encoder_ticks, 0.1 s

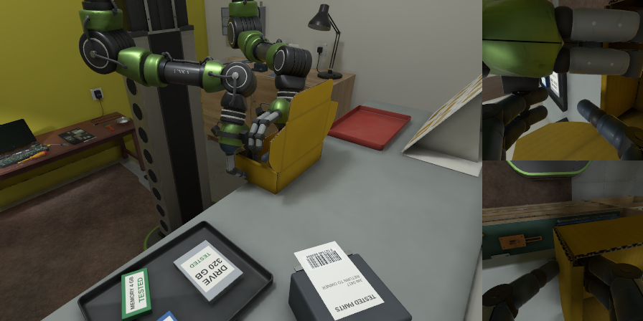R joints -27 -12 98 -28 -92 -60, 381 -101 29, 14 22 -96, -4 97 22, 5, tips 0 -11 143, 12 11 145, -12 11 145. L joints -28 -3 93 14 -71 -66, 434 -107 116, 10 -87 -48, 17 49 -86, 32, tips 0 25 145, 12 -24 146, -12 -24 146. Torso joints 772. Base. Camera 794 -556 435, -59 62 -52, 74 68 -3
1735,1916,3159,1734,1003,1361,5,0,-11,143,12,11,145,-12,11,145,1732,2012,3110,2206,1242,1296,32,0,25,145,12,-24,146,-12,-24,146,772,0,0,2048

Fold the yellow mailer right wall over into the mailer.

1736,1915,3159,1734,1003,1361,0,0,-2,140,12,3,142,-12,2,142,1728,2017,3074,2207,1272,1292,32,0,25,145,12,-25,147,-12,-25,146,772,0,0,2048
